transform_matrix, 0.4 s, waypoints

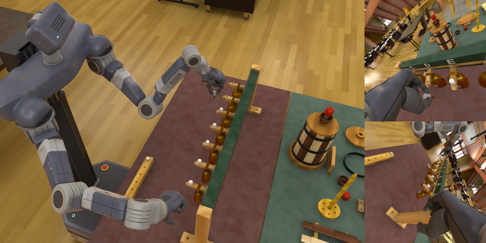R 639 -301 305, 34 1 -94, -3 100 0, 18, tips 15 24 125, 15 70 125, 6 43 74, -10 40 66, -22 39 60. L 590 308 304, 0 0 -100, -82 -58 0, 2, tips 15 -33 124, 16 -56 126, 7 -44 68, -10 -41 61, -22 -41 55. Base. Camera 815 -703 1256, -24 62 -75, 93 36 0
right matrix: -0.941 -0.034 0.336 0.639 -0.032 0.999 0.011 -0.301 -0.336 0.000 -0.942 0.305; gripper: 0.018; thumb: 0.015 0.024 0.125; index: 0.015 0.070 0.125; middle: 0.006 0.043 0.074; ring: -0.010 0.040 0.066; little: -0.022 0.039 0.060
left matrix: 0.577 -0.817 -0.005 0.590 -0.817 -0.577 -0.001 0.308 -0.002 0.005 -1.000 0.304; gripper: 0.002; thumb: 0.015 -0.033 0.124; index: 0.016 -0.056 0.126; middle: 0.007 -0.044 0.068; ring: -0.010 -0.041 0.061; little: -0.022 -0.041 0.055
base: 0.000 0.000 0.000

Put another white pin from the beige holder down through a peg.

right matrix: -0.941 -0.034 0.336 0.639 -0.033 0.999 0.010 -0.300 -0.336 -0.002 -0.942 0.305; thumb: 0.016 0.023 0.125; middle: 0.006 0.044 0.074; ring: -0.010 0.040 0.065; little: -0.021 0.039 0.059
left matrix: 0.578 -0.816 0.000 0.632 -0.816 -0.578 0.001 0.349 -0.001 -0.001 -1.000 0.319; gripper: 0.000; thumb: 0.017 -0.039 0.123; index: 0.016 -0.051 0.124; middle: 0.007 -0.044 0.067; ring: -0.010 -0.041 0.060; little: -0.021 -0.041 0.055
